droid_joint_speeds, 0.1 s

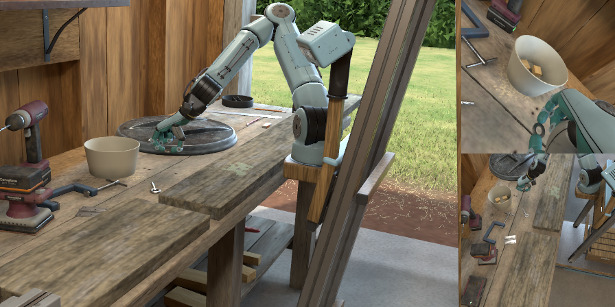R joints 53 50 84 140 -111 51 96, 670 45 68, 0 0 -100, 99 17 0, 10, tips 17 29 107, 18 63 108, 6 45 63, -10 42 56, -22 41 51. Torso joints 597. Camera -190 1524 595, 38 -88 -29, -91 -41 5

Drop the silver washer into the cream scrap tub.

[-0.32, 0.07, -0.10, -0.63, 0.51, -0.20, -0.97, 1.00, 0.000, 0.000, 0.000, 0.000, 0.000, 0.000, 0.000, 0.000, 0.000, 0.000, 0.000, 0.000, 0.000, 0.000, 0.000, 0.000]
